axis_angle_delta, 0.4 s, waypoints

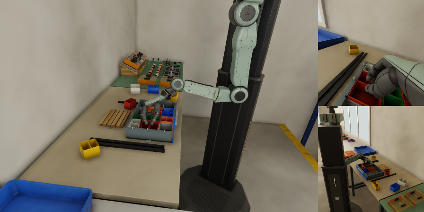R 401 -302 79, 37 15 -92, 50 -86 6, 9, tips 19 42 149, 30 70 150, 9 71 150, -13 49 77. Base. Camera 1176 304 653, -74 -52 -43, -59 81 4

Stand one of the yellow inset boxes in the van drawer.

position: 5.4 -3.4 3.4; rotation: -0.27 0.42 0.87 12.0; gripper: 0.9; thumb: 0.0 0.0 0.0; index: 0.0 0.0 0.0; middle: -0.1 0.0 -0.1; ring: 0.0 0.0 0.3
base: 0.0 0.0 0.0
